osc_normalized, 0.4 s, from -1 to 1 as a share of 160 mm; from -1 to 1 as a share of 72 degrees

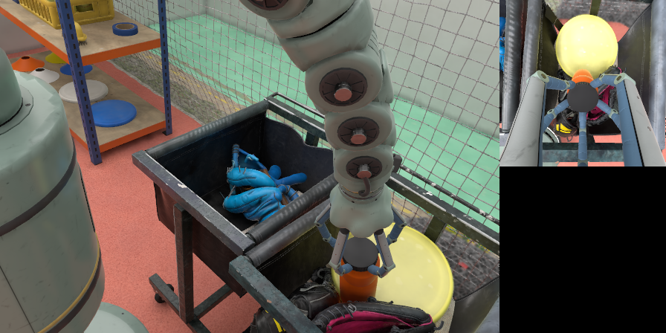R 463 -356 669, 33 -6 -94, -76 -60 -23, 52, tips 0 -33 190, 32 -10 191, 19 26 190, -18 25 191, -31 -10 190. Camera -11 -498 1190, 59 52 -62, 71 -70 8

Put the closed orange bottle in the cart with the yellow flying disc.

[0.016, 0.001, -0.102, 0.000, 0.000, 0.000, 0.59, 0.000, 0.000, 0.000, 0.000, 0.000, 0.000, 0.000, 0.000, 0.000, 0.000, 0.000, 0.000, 0.000, 0.000, 0.000]
